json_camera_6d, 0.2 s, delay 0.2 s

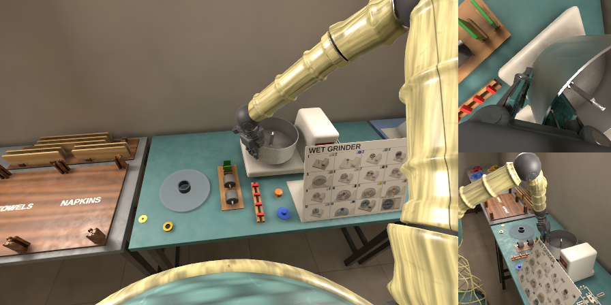R 115 -4 892, 22 50 84, 72 -67 21, 18. Base. Camera 1613, 0 -69 -72
{"arm": {"position": [0.115, -0.004, 0.892], "rotation": [-0.663, -0.551, 0.507, 0.715, -0.666, 0.213], "gripper": 0.018}, "base": [0.000, 0.000, 0.000]}

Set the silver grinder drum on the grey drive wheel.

{"arm": {"position": [0.114, 0.001, 0.895], "rotation": [-0.661, -0.551, 0.509, 0.704, -0.690, 0.167], "gripper": 0.000}, "base": [0.000, 0.000, 0.000]}
